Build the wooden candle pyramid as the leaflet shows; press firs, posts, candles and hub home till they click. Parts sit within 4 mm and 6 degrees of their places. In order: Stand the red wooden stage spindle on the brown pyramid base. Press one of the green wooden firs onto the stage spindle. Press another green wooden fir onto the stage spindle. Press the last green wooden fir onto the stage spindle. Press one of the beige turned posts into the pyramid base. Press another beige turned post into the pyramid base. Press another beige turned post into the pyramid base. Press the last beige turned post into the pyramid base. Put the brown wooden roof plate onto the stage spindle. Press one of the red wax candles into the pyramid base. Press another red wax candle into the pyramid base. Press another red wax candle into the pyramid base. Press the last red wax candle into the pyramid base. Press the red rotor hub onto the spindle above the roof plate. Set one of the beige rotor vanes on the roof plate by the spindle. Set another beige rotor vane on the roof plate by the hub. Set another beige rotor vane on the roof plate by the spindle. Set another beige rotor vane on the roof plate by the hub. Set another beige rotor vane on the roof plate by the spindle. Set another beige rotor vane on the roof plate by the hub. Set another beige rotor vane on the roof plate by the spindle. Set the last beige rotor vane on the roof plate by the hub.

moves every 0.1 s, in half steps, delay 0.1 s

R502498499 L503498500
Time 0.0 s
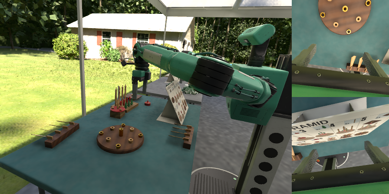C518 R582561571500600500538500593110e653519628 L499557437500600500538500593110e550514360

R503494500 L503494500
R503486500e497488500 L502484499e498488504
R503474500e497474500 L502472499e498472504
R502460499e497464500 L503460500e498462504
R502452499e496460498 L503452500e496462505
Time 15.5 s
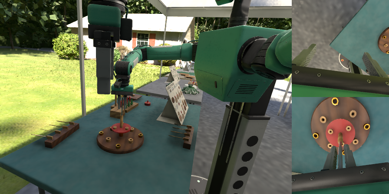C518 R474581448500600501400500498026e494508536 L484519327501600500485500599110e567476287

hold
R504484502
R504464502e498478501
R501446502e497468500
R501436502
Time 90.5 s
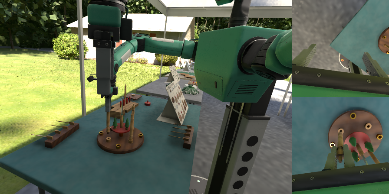C518 R459579432500600500498500600014e488492514 L484519326501600500485500599110e567475287

R502506503
hold
hold
hold
hold
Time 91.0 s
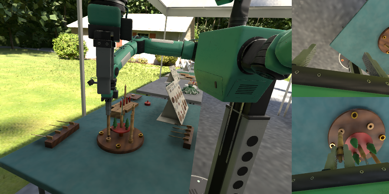C518 R459582432500600500498500600014e488494514 L484519326500600500485500599110e568475287

R501498504
R502498506
R502498506
hold
hold
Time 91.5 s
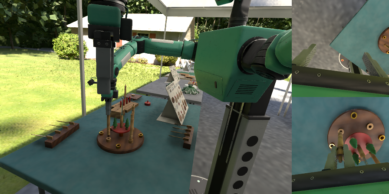C518 R459582433500600500498500600014e488494514 L484519327501600500485500599110e567475287

R502506503501500502500
R502514503
R504516502501500502500
R504512502
R502512503
R501512502
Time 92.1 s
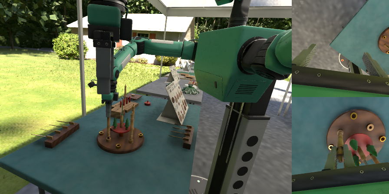C518 R459585433499600501498499600014e488496514 L484519326501600500485500599110e567475287

R501516502
R501516502
R501516502
R502518503
R502520503
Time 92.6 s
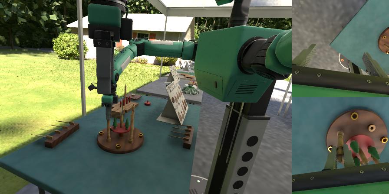C518 R459589433499600501498499600014e488498513 L484519327500600500485500599110e567475287

hold
R502512503
R502506503e499496496
R502500503e498494494
R502494503e499498498
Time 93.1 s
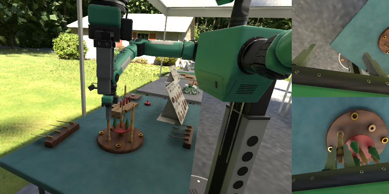C518 R459589433499600501498499600014e488498513 L484519327501600500485500599110e567475287

R502492503
hold
hold
R503494500
R503498500500500500516
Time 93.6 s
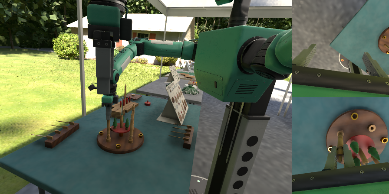C518 R459589433499600500498500600014e488497513 L483519326501600500485500599110e568475287

hold
hold
hold
R501496502
R501476502
R502454503
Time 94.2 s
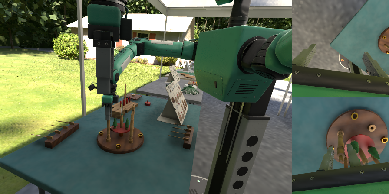C518 R459588433499600501498499600030e488497513 L483519326501600500485500599110e567475287

R502440503
R502436506501500502504
R503446525501498502500e506466523
R504460547500494500500e510474542
R505472575499492498500e516484564
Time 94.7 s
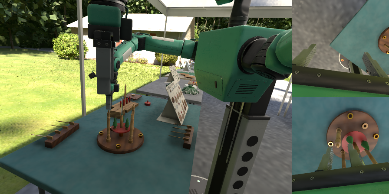C518 R460573436498600501497499600034e489489517 L484519326501600500485500599110e567475287

R504476598500490500500e525484583
R505480610500488500500e532492593
R504482613500488500500e537492589
R504486613500488500500
R503488611502486499500
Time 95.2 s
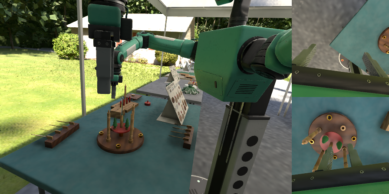C518 R460568463498600500486500599034e497485540 L484519327501600500485500599110e567475287

R503490608502486499500
R503494611500486500500e553502578
R504496613500486500500e555498571
R503498611502486499500
R502500609502484499500
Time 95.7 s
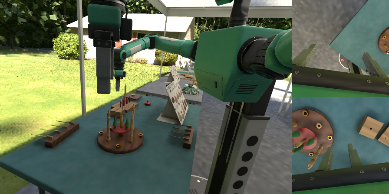C518 R461567493498600499473500596034e511485564 L484519327501600500485500599110e567475287

R502504609500486500500
R502506609500486500500e555510549
R501506612502486499500
R502504609501488502500
R502504609501490502500
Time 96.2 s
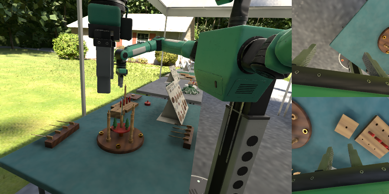C518 R461568523499600499460500592034e528488580 L484519327500600500485500599110e567475287

R502502609502490499500
R503502611502490499500e546508526
R505502610500490500500e543506523
R503500608501492502500
R503502608501492502500
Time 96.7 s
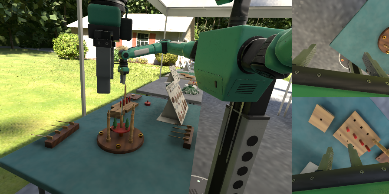C518 R462569553499600499451501587034e543492589 L483519327501600500485500599110e567475287

R503502608500492500500
R503500611502492499500
R503500608503492500500
R504502603501492502500
R504506595500492500500
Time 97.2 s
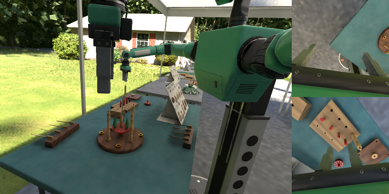C518 R462570583499600499445500583034e552495593 L483519327501600500485500599110e567475287

R503512574502494499500e492498496
R503522549e488496494
R501530522501498502500
R501534504
R503520498
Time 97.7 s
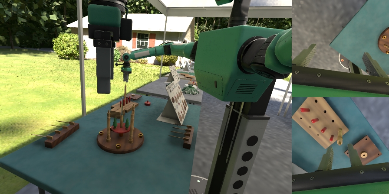C518 R462577598500600499441500581034e552496593 L483519327501600500485500599110e567475287

R503506498
hold
hold
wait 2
R502496496
R503496493
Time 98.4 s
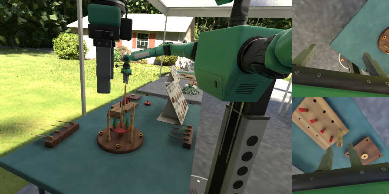C518 R462579597499600500441500581034e551496593 L483519327501600500485500599110e567475287

hold
hold
hold
R502510499
R502524499502502499500
R502536499
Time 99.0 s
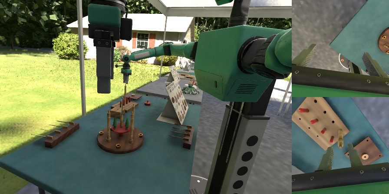C518 R462580597499600500441500581034e551496593 L484519327501600500485500599110e567475287

R502540499
R502536499
R503528500
R504522499
R503518498
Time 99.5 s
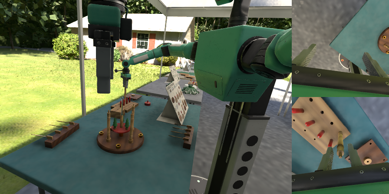C518 R462589597500600500442500581034e547498591 L483519327501600500485500599110e567475287

R503510498
hold
hold
R502496499500500500465
hold
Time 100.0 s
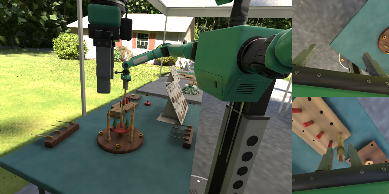C518 R462592597500600500442500581034e547499591 L483519327501600500485500599110e567475287

hold
hold
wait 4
R502478499
R502460499
R502452496
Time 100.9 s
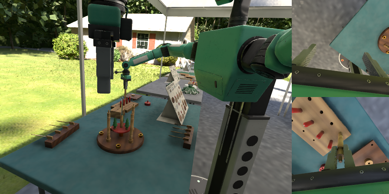C518 R462591597500600500442500581015e547498591 L483519327501600500485500599110e567475287

R500452490500498500500
R488454467500496500500e491486494
R479460439500494500500e477484489
R470462416500492500500e464484484
R469466404500490500500
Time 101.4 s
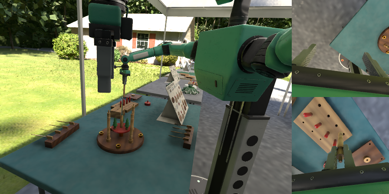C518 R459579590500600500440500580015e548495592 L484519327500600500485500599110e567475287

R468466397500486500500
R473470397500482500500
R481476393500476500500
R488480390500472500500e457484474
R498486391499468498500e456486473
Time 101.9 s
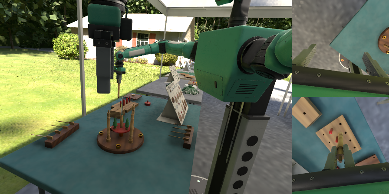C518 R451572563500600501428500570015e538492586 L483519327501600500485500599110e567475287

R505492391497466500500e459488473
R511498391498464501500
R513500390500462500500
R515504391500462500500
R517504392498464501500e453492462
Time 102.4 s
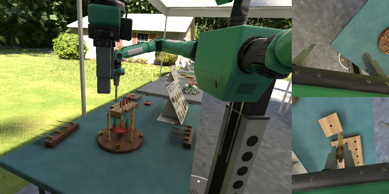C518 R452570533500600500410500543015e527489579 L484519327501600500485500599110e567475287

R515504391498464501500e449492456
R515504391500464500500e444496449
R515508391499466498500e443500445
R514508392497468500500e445498441
R514508392498468501500e446498435
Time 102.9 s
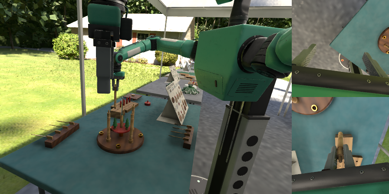C518 R455572503500600500401500511015e514488568 L483519327500600500485500599110e567474287

R512508393500470500500
R511510391500470500500
R511512394498470501500
R509516410498476501500e458512431
R508518428498480501500e467508440
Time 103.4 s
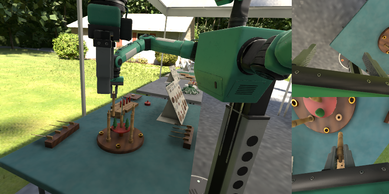C518 R458576474500600500402500481015e501489549 L483519327501600500485500599110e567475287

R505524459500488500500
R502528486
R502518499
hold
hold
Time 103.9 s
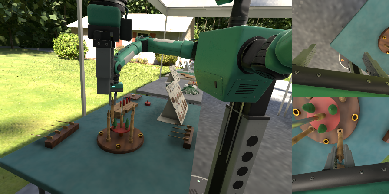C518 R458582463500600501404500472015e496492540 L483519327501600500485500599110e567475287

R501498502
hold
R504506499
R507512500498500501500
R506514501
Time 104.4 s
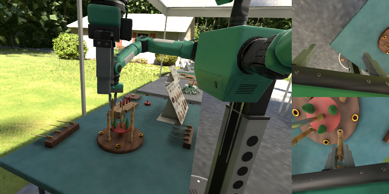C518 R459583463500600500404500472015e496492540 L484519327501600500485500599110e567475287

R502512503
R501512502
R501514502
R503516500
R503516500
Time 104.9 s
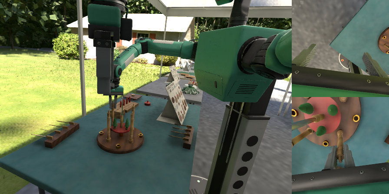C518 R459587463500600500404500472015e496495540 L484519327501600500485500599110e567475287

R501516502
R501518502
hold
hold
R501512502
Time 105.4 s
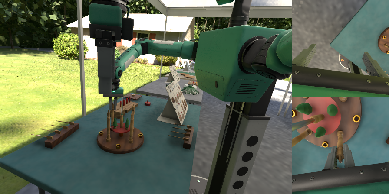C518 R459589463499600500404500472015e495496539 L484519327500600500485500599110e567475287

R502506503
R502498503e500498500
R501494502e499492498 Le497496502
R503492500
hold
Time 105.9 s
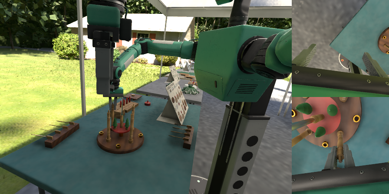C518 R459589463500600500404500472015e495495539 L483519327501600500485500599110e567475287

hold
hold
R501494502
R501496502498500501515
hold
R501498502
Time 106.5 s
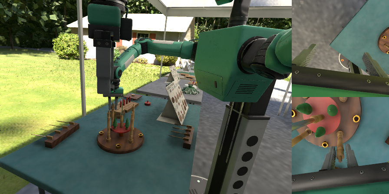C518 R459588463499600500404499472030e495495539 L484519327500600500485500599110e568475287

hold
R503498500
R503478500
R502456503
R502444503
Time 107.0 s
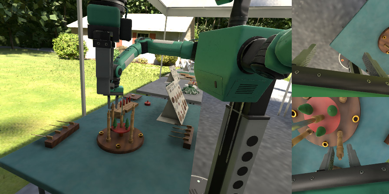C518 R459585463499600499404499472030e495494540 L483519327501600500485500599110e568475287

R503442505500500500524
R504454517500502500500
R507472534499506498500e515486528
R511488563499512498500e526490547
R515500587497516500500e538498564
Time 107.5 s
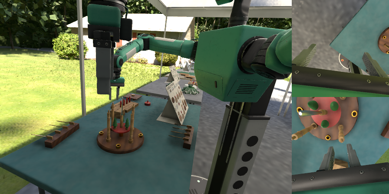C518 R460574468499600499403499475038e499489545 L483519326501600500485500599110e568475287

R518508600497520500500
R518510600497522500500
R519512602496524498500
R519514602496526498500e560512567
R516514602496530501500e566506566
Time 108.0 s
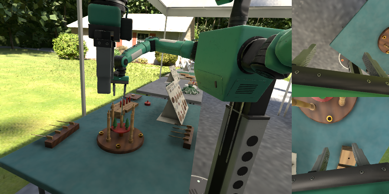C518 R464577495500600496400500496054e513490566 L484519327501600500485500599110e568475287

R518512600496532501500
R519514602496534501500
R516514602496536501500
R516514602494540502500
R516514599494544502500e575508543
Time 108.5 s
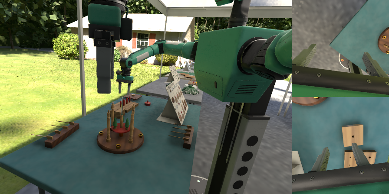C518 R469581522497600491404500527054e533494584 L484519327501600500485500599110e567475287

R516516599492550503500
R515514600493554505500
R514516603493558505500
R513514601495560506500
R513514601496560508500
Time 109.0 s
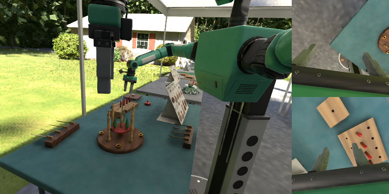C518 R472586550488599488429500571054e554498594 L484519327501600500485500599110e567475287

R512514602496560508500
R513514604496556508500
R513514604496552508500
R512514602499546508500
R513516604500544507500
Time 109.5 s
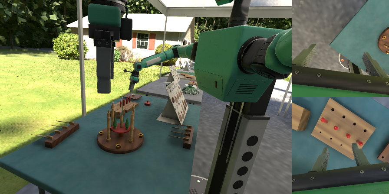C518 R475590578476597493474500597054e571500598 L484519327501600500485500599110e567475287

R513516604500540507500
R513516601500536507500e517506500
R513516601501534504500e510506500
R513518604501532504500e502504499
R513518604502530506500
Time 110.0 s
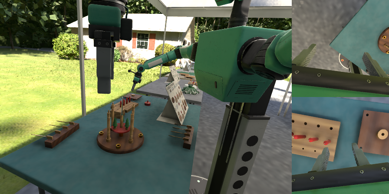C518 R479595607470595503510500600054e577501599 L484519327501600500485500599110e567475287

R514520603502528506500
R514522598501524504500
R509524592502522503500
R504528571501516502500
R500532544501510502500
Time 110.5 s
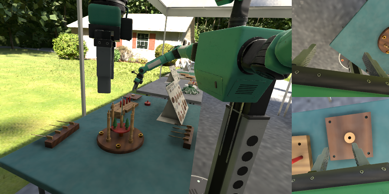C518 R481602633468594511533500595054e573501599 L484519327500600500485500599110e567475287

R495534523
R491532509
R496520501
hold
hold
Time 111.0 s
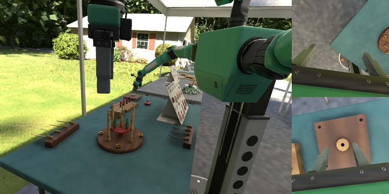C518 R480610638468594513535500594054e563502597 L483519327501600500485500599110e567475287

hold
hold
hold
R501512502500502500500
R502526506
R499534506499502498500
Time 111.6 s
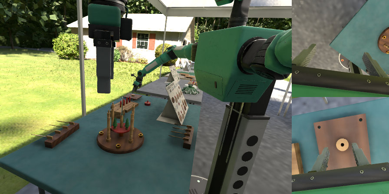C518 R480611639468594513536500593054e562502596 L484519327501600500485500599110e567475287

R496532505
R494526502
R496518501
R500508500
hold
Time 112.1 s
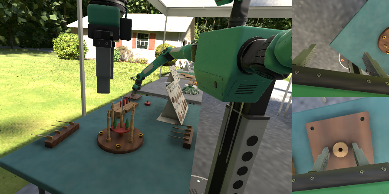C518 R478619640468594513537500593054e554506593 L483519327501600500485500599110e567475287

hold
R502498499500500500460
R500498497500500500460
R500498497500500500460
R502498499500500500467
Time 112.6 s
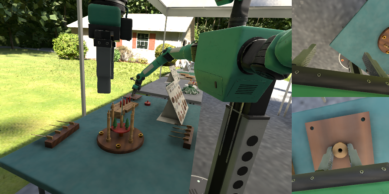C518 R478619640468594513536500593033e553507593 L483519327501600500485500599110e567475287

hold
hold
R502480499
R502462496
R502450482501498502500
R499446461501492502500
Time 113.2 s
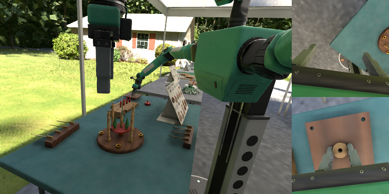C518 R478616640469594513537500593033e556505594 L483519327501600500485500599110e567475287

R499442437500486500500
R497440416500482500500
R497440406500480500500
R496442405500476500500e543490509
R496444405500474500500e532490507
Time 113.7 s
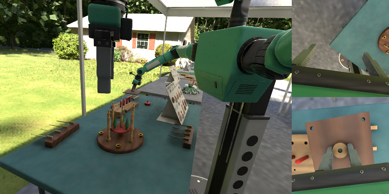C518 R477602622467594509524499597033e571501598 L484519327501600500485500599110e567475287

R496444405500472500500e525494504
R496444405500470500500e520496503
R494442401498466501500
R495446403498464501500
R495448400499464498500
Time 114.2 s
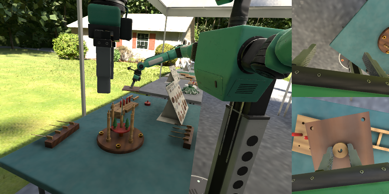C518 R475587597466594500497499600033e579499599 L483519327501600500485500599110e567475287

R495450400499462498500
R496452397500460500500
R497456396500460500500
R497460396498462501500
R497462396497462500500
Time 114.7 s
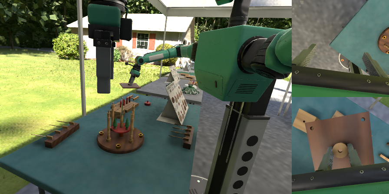C518 R473575570468594488463499593033e577498599 L483519327501600500485500599110e567475287

R499466395499462498500
R501468394500464500500
R502470393500464500500
R502472396500466500500
R502472396498466501500
